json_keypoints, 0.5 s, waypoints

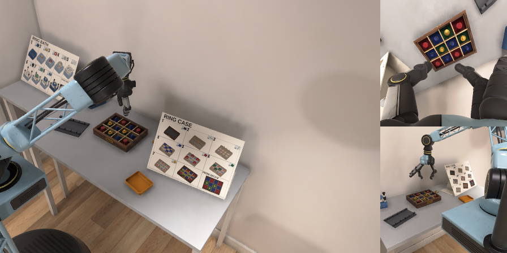R 699 -29 1007, 2 4 -100, 49 87 5, 54, tips 0 -40 176, 30 123 159, 0 38 178, -30 124 157. Camera -209 -905 1987, 67 35 -65, 54 -83 11
{"arm": {"points": [696.2, -34.6, 1127.0, 680.7, -61.6, 1005.3, 717.2, 3.1, 1009.0], "thumb": [0.0, -39.9, 175.9], "index": [30.3, 122.7, 158.9], "middle": [0.0, 37.8, 177.9], "ring": [-30.3, 124.4, 157.1]}}

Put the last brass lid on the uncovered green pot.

{"done": true}
